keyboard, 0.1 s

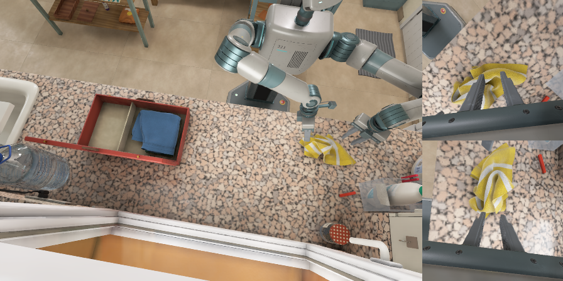R 461 982 356, 31 91 -27, -24 -20 -95, 34. L 651 976 335, -1 100 0, 75 1 -67, 37. Base. Camera 1987, 1 95 32, 100 -1 0

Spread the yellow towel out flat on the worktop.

R> d5 f3 s2 k2 j1 x4 L> d7 f2 s8 e1 z3
